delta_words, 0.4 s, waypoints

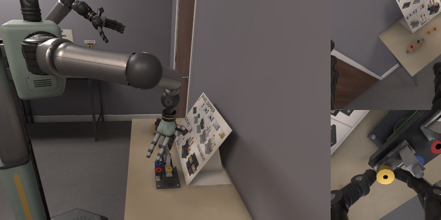R 24 550 806, -3 100 -3, -55 -4 -84, 22, tips 0 -21 145, 23 102 130, 0 18 146, -23 101 130. L -296 130 1353, 80 57 -20, -47 38 -80, 126, tips 0 76 145, 23 -74 147, 0 -74 147, -23 -74 147. Camera 657, 1 41 91, 100 -3 0

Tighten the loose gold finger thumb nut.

R right 0 cw 49 close 17t500511496i500489508m500483493r500490508 L right 0
